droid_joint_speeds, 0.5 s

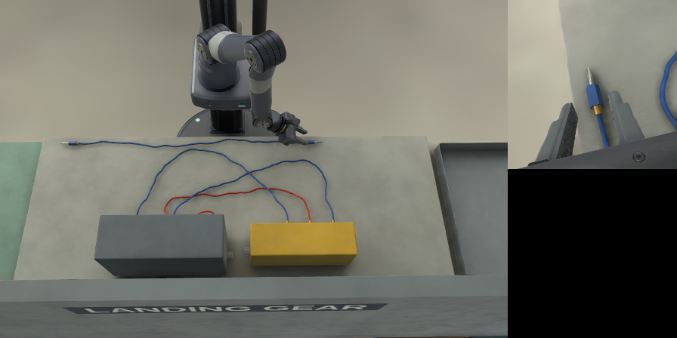R joints -35 55 120 120 45 6, 289 323 45, -1 73 -68, 100 0 -1, 36. Torso joints 595. Base. Camera 1144 110 1547, -43 1 -90, 1 100 1

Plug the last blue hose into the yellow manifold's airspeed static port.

[-0.09, 0.17, -0.12, 0.14, 0.02, -0.07, 0.67, 0.000, 0.000, 0.000, 0.000]
